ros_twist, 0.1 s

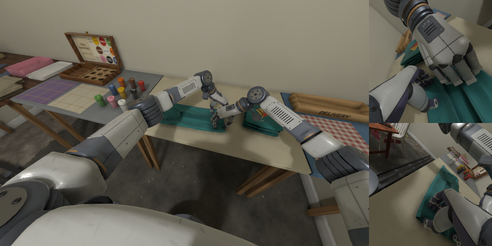R 581 -49 19, 0 5 -100, -14 99 5, 31, tips 15 25 124, 21 71 125, 4 71 125, -12 67 121, -28 69 109. L 683 -24 20, 1 -3 -100, -15 99 -3, 41, tips 15 -19 124, 21 -75 126, 4 -75 126, -12 -76 122, -28 -78 109. Base. Camera 126 21 513, 64 18 -74, 27 -96 0

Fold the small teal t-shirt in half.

right_twist: {linear: {x: 0.000, y: 0.000, z: -0.012}, angular: {x: 0.00, y: 0.00, z: 0.00}}
right_gripper: {position: 0.031}
right_thumb: {thumb_x: 0.000, thumb_y: 0.000, thumb_z: 0.000}
right_index: {index_x: 0.000, index_y: 0.000, index_z: 0.000}
right_middle: {middle_x: 0.000, middle_y: 0.000, middle_z: 0.000}
right_ring: {ring_x: 0.000, ring_y: 0.000, ring_z: 0.000}
right_little: {little_x: 0.000, little_y: 0.000, little_z: 0.000}
left_twist: {linear: {x: 0.001, y: 0.000, z: -0.021}, angular: {x: 0.00, y: 0.00, z: 0.00}}
left_gripper: {position: 0.041}
left_thumb: {thumb_x: 0.000, thumb_y: 0.000, thumb_z: 0.000}
left_index: {index_x: 0.000, index_y: 0.000, index_z: 0.000}
left_middle: {middle_x: 0.000, middle_y: 0.000, middle_z: 0.000}
left_ring: {ring_x: 0.000, ring_y: 0.000, ring_z: 0.000}
left_little: {little_x: 0.000, little_y: 0.000, little_z: 0.000}
cmd_vel: {linear: {x: 0.000, y: 0.000}, angular: {z: 0.00}}
